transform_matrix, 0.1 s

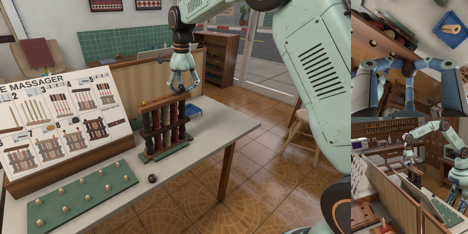R 549 -86 1074, 0 1 -100, 8 -100 0, 26, tips 0 -22 132, 18 10 131, -17 10 132. Base. Camera 31 322 1360, 69 -50 -53, -59 -80 -2
matrix: 0.997 0.080 0.004 0.549 0.080 -0.997 0.005 -0.086 0.004 -0.005 -1.000 1.074; gripper: 0.026; thumb: 0.000 -0.022 0.132; index: 0.018 0.010 0.131; middle: -0.017 0.010 0.132
base: 0.000 0.000 0.000

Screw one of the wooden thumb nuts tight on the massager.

matrix: 0.907 -0.421 0.007 0.548 -0.421 -0.907 0.002 -0.086 0.005 -0.004 -1.000 1.075; gripper: 0.011; thumb: 0.000 -0.016 0.128; index: 0.009 0.004 0.125; middle: -0.010 0.005 0.127
